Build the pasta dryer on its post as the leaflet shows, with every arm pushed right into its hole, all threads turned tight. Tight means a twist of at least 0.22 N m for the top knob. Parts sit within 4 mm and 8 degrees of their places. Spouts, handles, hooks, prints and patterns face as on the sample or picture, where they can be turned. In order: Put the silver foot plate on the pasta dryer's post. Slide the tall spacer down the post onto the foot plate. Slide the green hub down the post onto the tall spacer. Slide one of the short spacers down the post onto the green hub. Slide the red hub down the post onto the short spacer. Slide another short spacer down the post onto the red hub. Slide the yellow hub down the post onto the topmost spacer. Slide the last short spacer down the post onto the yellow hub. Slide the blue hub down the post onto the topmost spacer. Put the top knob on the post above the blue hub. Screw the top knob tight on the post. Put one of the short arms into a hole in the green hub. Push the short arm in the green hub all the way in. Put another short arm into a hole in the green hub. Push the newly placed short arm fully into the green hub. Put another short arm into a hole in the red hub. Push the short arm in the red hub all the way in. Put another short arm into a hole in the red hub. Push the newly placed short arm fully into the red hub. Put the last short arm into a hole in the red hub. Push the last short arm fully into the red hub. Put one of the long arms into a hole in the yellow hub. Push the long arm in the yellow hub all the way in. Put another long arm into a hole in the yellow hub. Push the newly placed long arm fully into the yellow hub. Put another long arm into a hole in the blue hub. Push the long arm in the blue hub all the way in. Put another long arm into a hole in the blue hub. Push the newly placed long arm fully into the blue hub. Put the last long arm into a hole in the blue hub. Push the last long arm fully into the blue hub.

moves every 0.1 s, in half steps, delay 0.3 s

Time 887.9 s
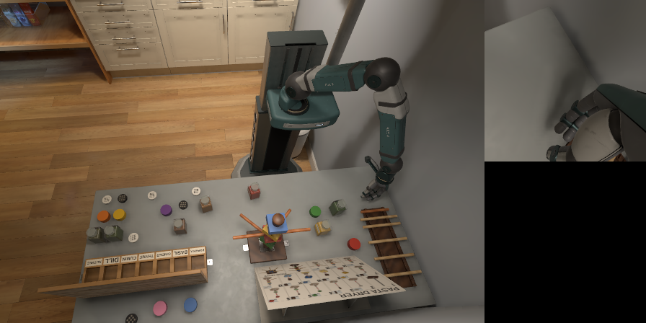C559 R647766363455584470585551515018t515531624i521563626m504563626e611634406

R506500498502462510500
R506500498502464510500
R507500497501464508500
R507500497501462508500
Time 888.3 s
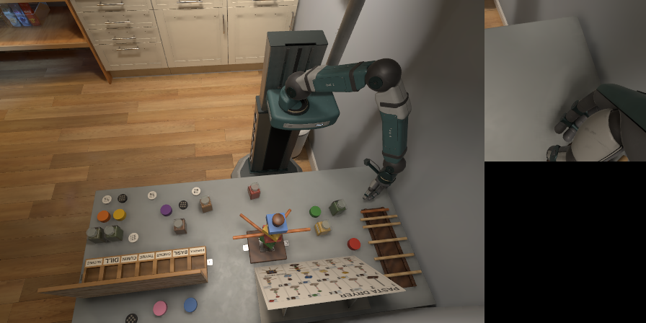C559 R649766362459581458575556536018t515531624i521563626m504563626e613635407

R506500498501462508500
R506500498501462508500
R506500498503464507500
R505500496503464507500
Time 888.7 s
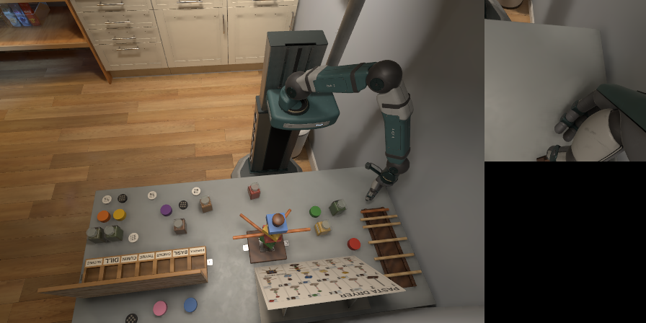C559 R650766361467579449558560555018t515531624i521563626m504563626e614636406

R505500496503462507500
R505500496503462507500
R505500496505462507500
R505498496504462505500
